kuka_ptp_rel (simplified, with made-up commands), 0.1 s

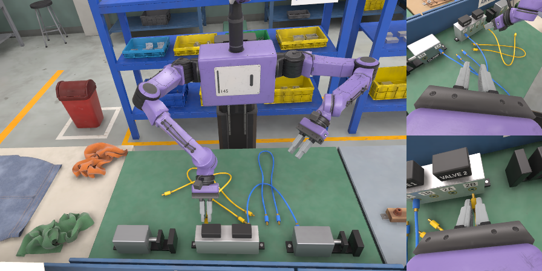R joints 103 27 54 88 41 54 71, 674 -140 58, 66 -2 -75, -2 -100 0, 12. L joints 84 80 99 124 89 49 -27, 509 189 209, 47 -63 -62, -80 -60 0, 23. Torso joints 762. Base. Camera 1293 -40 972, -76 -9 -64, -4 99 -9

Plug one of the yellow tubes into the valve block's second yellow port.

R: PTP_REL {A1 -0.28, A2 -0.32, A3 0.21, A4 -1.11, A5 1.08, A6 -0.41, A7 -0.98}
R: GRIP(0.4)
